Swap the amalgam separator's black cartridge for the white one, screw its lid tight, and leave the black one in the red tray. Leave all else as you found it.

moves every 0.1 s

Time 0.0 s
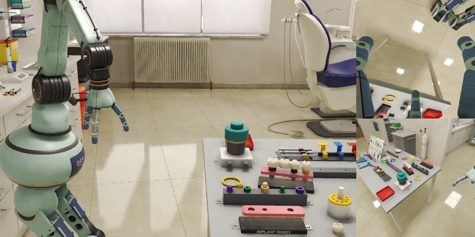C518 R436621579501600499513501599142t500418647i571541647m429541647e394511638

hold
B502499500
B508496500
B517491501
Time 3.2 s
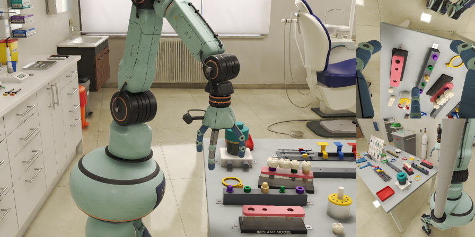C518 R528619524500600500531500595124t500430647i561535647m439535647e479510579

R527487536499544500500t500506500i491495500m509495500
R528487541500550500500t500505500i491495500m509495500
R528488544500552500500t500506500i490494500m510494500
R527488546500553500500t500507500i490494500m510494500
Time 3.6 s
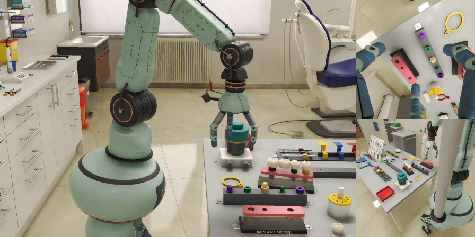C518 R541612543500600499590501543100t500438647i549528647m451528647e476510583

R524489547500552500500t500508500i490494500m510494500
R523489548500552499500t500508500i490494500m510494500
R521490550501552499500t500508500i490494500m510494500
R519491551501553499500t500508500i496498500m504498500
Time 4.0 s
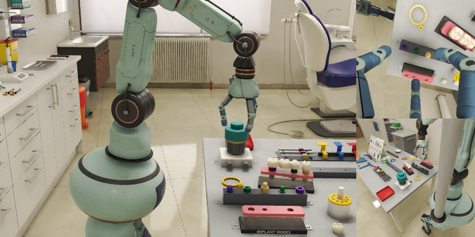C518 R551608565500600499594500466076t500448647i537522647m463521647e475509585

R516493552500553499500t500508500i496498500m504498500
R514494552500552499500t500511500
R512495552501552499500t500505499i490494498m510494498
R509497554501552500500t500504500i499499500m501499500
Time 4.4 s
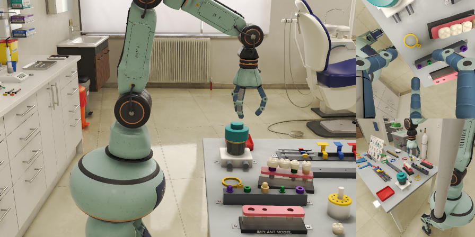C518 R557605588500600499542499409062t500458646i532519646m468519646e476510585

R507500555501552500500t500507499i492495498m508495498
R505503555501553499500t500503500i503502500m497502500
R502507553500552499500t500501500i503502500m497502500
R500512552500552499500
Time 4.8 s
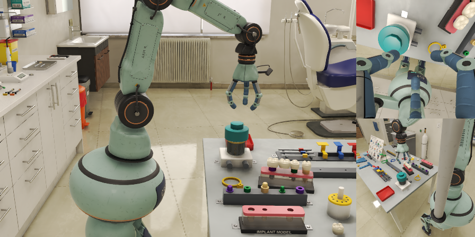C518 R558606609500600499475499403059t500461646i532518646m468518646e482511587

R499520542501547499500
R499525531501541500500
R499522517501529500500
R499516507501518500500
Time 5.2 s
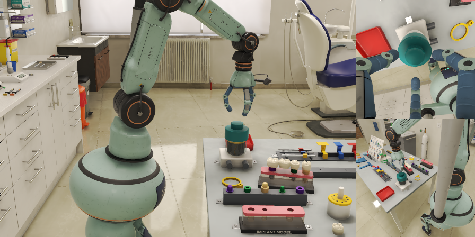C518 R558616623500600500423500436064t500460646i534520646m466520646e488512591

R499508501
R500503500500502500500
hold
R500500500
hold
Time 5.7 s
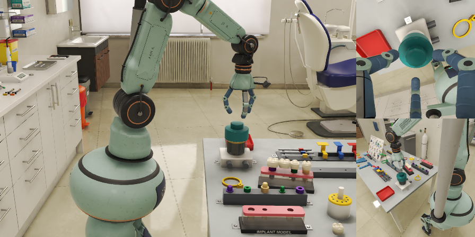C518 R558617623500600500420500440064t500460646i534520646m466520646e489513592

R497505501
R494511502
R494520502
R495526502t500506500i495497500m505497500
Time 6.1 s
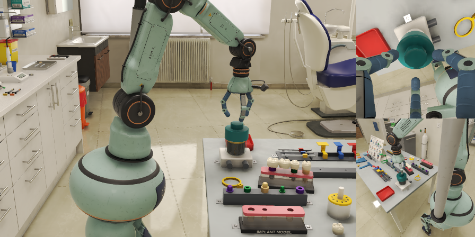C518 R556622624500600500420500440064t500460646i534520646m466520646e491513592

R498523501t500512500i490494500m510494500
R499515500
R499507500t500510500i490494500m510494500
Rt500506498i493496498m507496498
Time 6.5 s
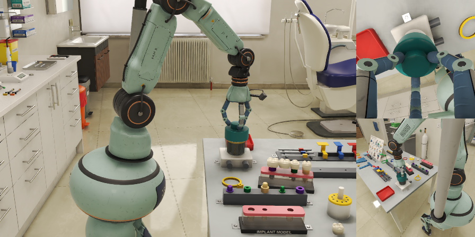C518 R556629624500600500420500440045t500470647i527515647m473515647e494514594

Rt500515493i481489491m519489491
R500501500t500524488i470483483m529483483
Rt500525488i470483482m529483482
R500500500500495500500t500524489m529483483
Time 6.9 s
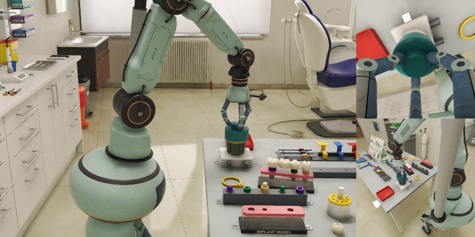C518 R556630624500600500420500440042t500471646i526514646m475515646e494514594

R500500500500489500500i471484483
R500500500501482500500
R500499500501476500500i473482484m530485483
R499499501500468500500i476479485m532488484
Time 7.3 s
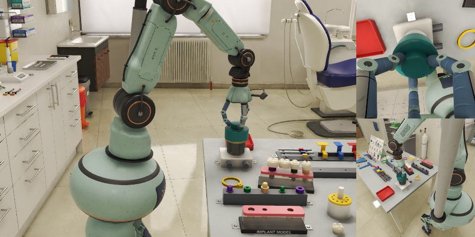C518 R556630624500600501433500425042t500472645i521518645m471511646e494514594

R498499501500459500500i479477485m535491483
R498499501500452500500i481475485m536493483
R498499501500447500500
R499499500500446500500
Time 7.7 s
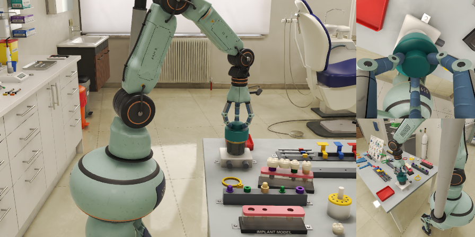C518 R555629624500600500500500400042t500472645i526515645m475515645e494514594

R501499500501446500500i473480484m530486484
R502499500501446500500
R502499500500446500500
R501499501500446500500
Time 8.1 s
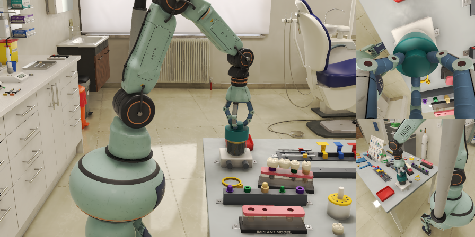C518 R555629624500600500565500424042t500471645i527514645m476515645e493514594

R501499501501447501500
R501499501501447501500
R501499501500446500500i471481484m528485485
R501499501500446500500
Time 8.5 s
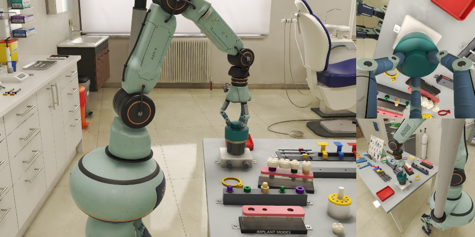C518 R556629624500600500600500504042t500471645i526514645m476515645e493514594

R501499501500446500500
R500499501501447501500
R500499501501447501500
R500499501500447500500
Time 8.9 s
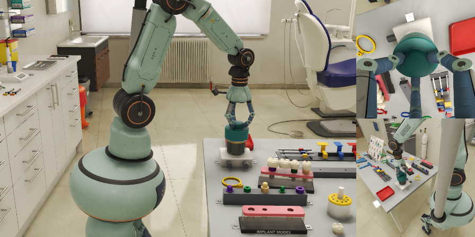C518 R556629624500600501573500568042t500471645i526515645m475514645e493514594

R500499501500446500500
R500499501500446500500
R500499501500447500500
R499499501500446501500
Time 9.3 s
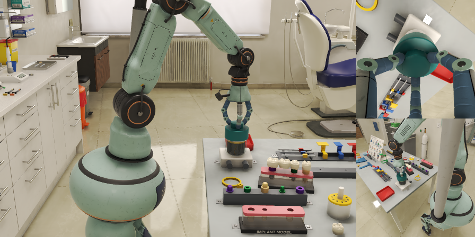C518 R556629624501600500491500600042t500471645i526515645m475514645e493514594

R499499500500446501500
R500499500500447500500
R499499500500447500500
R499499500500446500500
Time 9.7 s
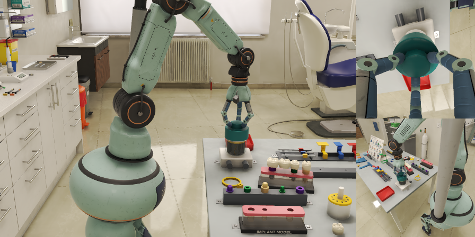C518 R556629624500600500422500563042t500471645i526515646m475514645e493514594

R500499500500447500500
R500499500500452500500
R500499499500457500500t500518493i478485489m522489489
R500499499500468500500t500506498i492494497m508496497
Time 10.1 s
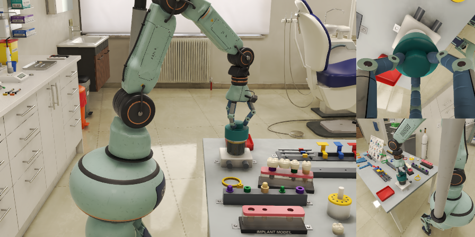C518 R556629624500600500400500494042t500472645i526515646m475514645e493514594

R500499499500478500500t500499500i501500500m499500500
R500500500500488500500t500497500i503501500m498502500
R500500500t500496500i504502500m497502500
Ri503501500
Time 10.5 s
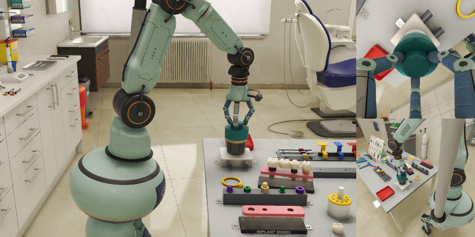C518 R556629624500600500403500474048t500468646i528516646m472516646e493514594

Rm499501500
R500500500500501500500t500498500m498502500
R500500500500508500500i501501501m498502501
R500500500500517500500t500498501
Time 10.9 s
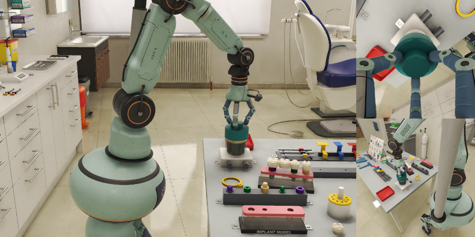C518 R556629624500600500402500479053t500465646i530517646m470517646e493514594

R500500500500528500500m498501501
R500500500500537500500i501500500
R500500500500545500500t500499500
R500500500500551500500
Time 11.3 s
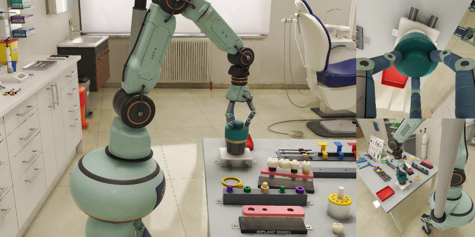C518 R556629624500600500405500532056t500464647i531518647m469518647e493514594

R500500500500552500500
R500500500499553500500
R500500500499553500500
R500500500500554500500
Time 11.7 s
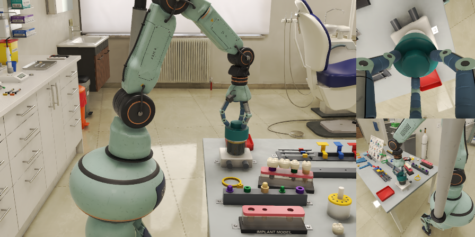C518 R556629624500600500447500585057t500463647i532518647m469518647e493514594

R500500500500554500500
R500500500500553500500
R501500500499552500500
R500500500499553500500
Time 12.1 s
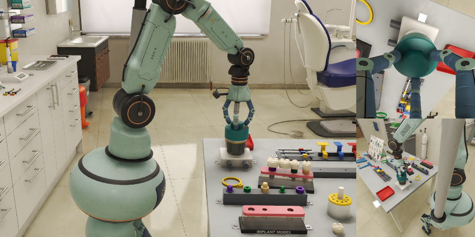C518 R556629624500600500534500594057t500463647i532518647m469518647e493514594

R500500500500554500500
R500500500500553499500
R500500500500553500500
R500500500500552500500
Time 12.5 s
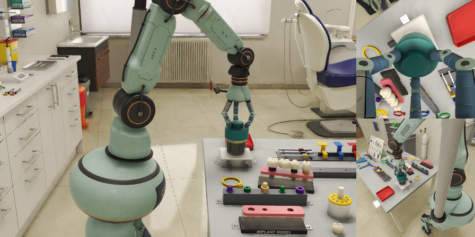C518 R556629624500600500591500541057t500463647i532518647m469518647e493514594

R500500500499548500500
R500500500499542500500
R500500500500532500500
R500500500500522500500t500506500i495497500m506497500
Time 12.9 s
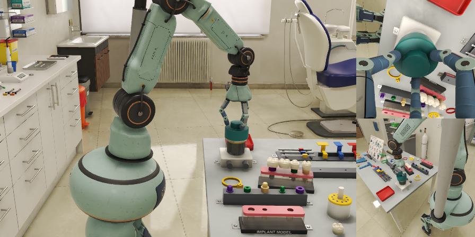C518 R556629624500600500599500484057t500463647i532518647m469518647e493514594

R500500500500508500500t500504500i497499500m503498500
R500500500500494500500t500508498i490495497m510494497
R500500500500482500500t500504500i496498500m504498500
R500500500500473500500t500504500i496498500m501499500
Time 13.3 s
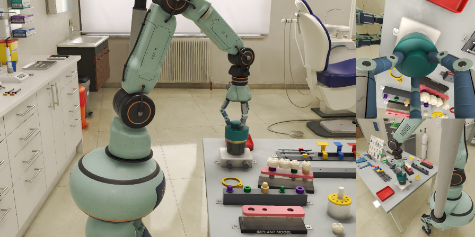C518 R556629624500600500599500484045t500469646i526516646m473515646e493514594

R500500500501462500500t500506498i493495498m510496497
R500500500501454500500t500516494i480487491m522489490
R500500500500451500500t500525488i471481482m533483481
R500499500500450500500
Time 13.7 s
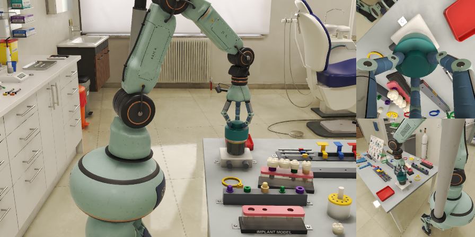C518 R556629624500600500589500546042t500471646i525515646m474514646e493514594

R500499500500450500500t500524489m531484482
R500499500500450500500
R500499500500450500500
R501499500501450501500
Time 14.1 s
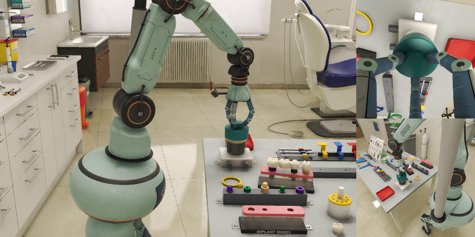C518 R556628624500600500542500591042t500471646i525515646m475514646e493514594

R501499500501451501500
R500499500500451500500
R500499500500450500500
R500499500500450500500
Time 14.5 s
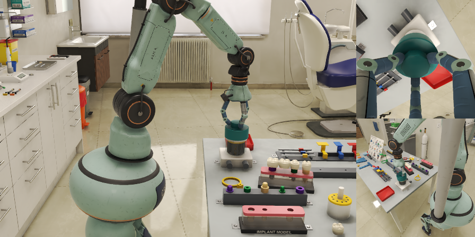C518 R556628624500600500470500595042t500471646i525515646m475514646e493514594

R500499500501450500500
R500499500501451500500
R500499500500450500500
R500499500500451500500
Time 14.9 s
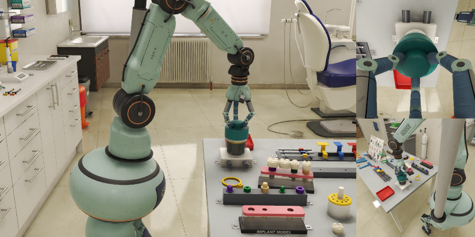C518 R556628624500600500409500540042t500471645i525515646m475514646e493514594

R500499500500456501500
R500499500500461501500t500518493i478486488m524488488
R500499500500470500500t500506498i492495497m509496497
R500499500501479500500t500499500i501500500m499500500
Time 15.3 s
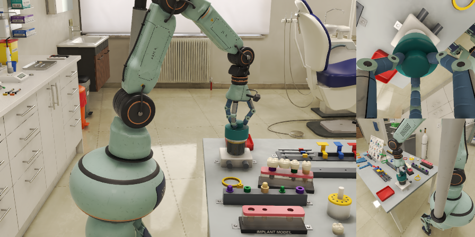C518 R556628624500600500401500484042t500471645i525515646m475515646e493514594

R500499500500489500500t500497500i502501500m497501500
R500500500500497500500t500496500i504502500m496502500
Ri503501500m498502500
R500500500
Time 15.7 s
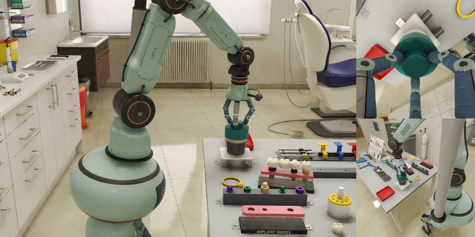C518 R556628624500600500403500474049t500467646i528517646m471516646e493514593

R500500500500501500500t500499500i502501500m498501500
R500500500500508500500t500498500i502501500m498501500
R500500500500517500500m498501500
R500500500500528500500t500498501
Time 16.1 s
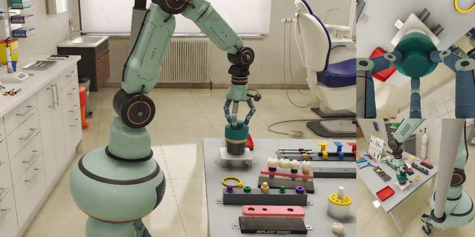C518 R556628624500600500401500486055t500465646i531518646m469517646e493514593

R500500500499537500500
R500500500499545500500
R500500500500550500500
R500500500500553500500
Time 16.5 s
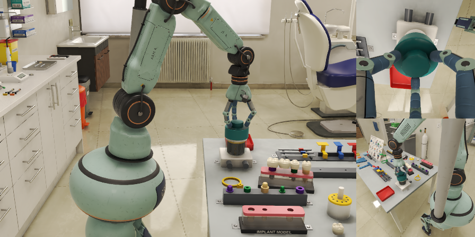C518 R556628624500600500413500549056t500464647i531518646m469518646e493514594

R500500500500554500500
R500500500499554500500
R500500500499553500500
R500500500500552500500
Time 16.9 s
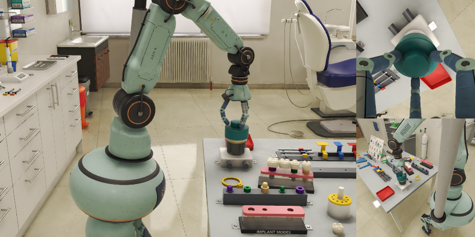C518 R556628624500600500475500597056t500464647i531518646m469518646e493514594

R500500500500553500500
R500500500500553500500
R500500500499553500500
R500500500499552500500
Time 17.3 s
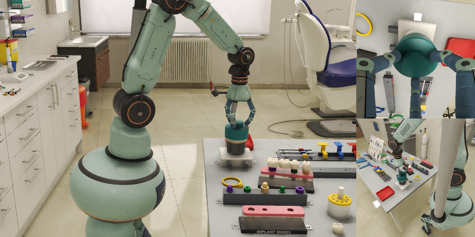C518 R556628624500600500552500585056t500464647i531518646m469518646e493514594

R500500500500553499500
R500500500500554499500
R500500500500553500500
R500500500500548500500
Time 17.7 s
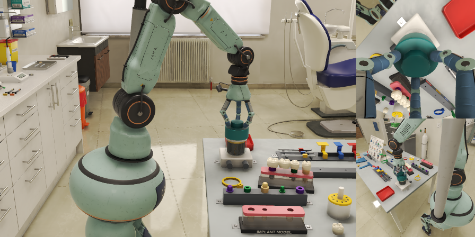C518 R556628624500600500598500522056t500464647i531518646m469518646e493514593

R501500500500542500500
R500500500500532500500
R500500500500521500500t500506500i496497500m505498500
R500500500500508500500t500512500i491494500m510495500
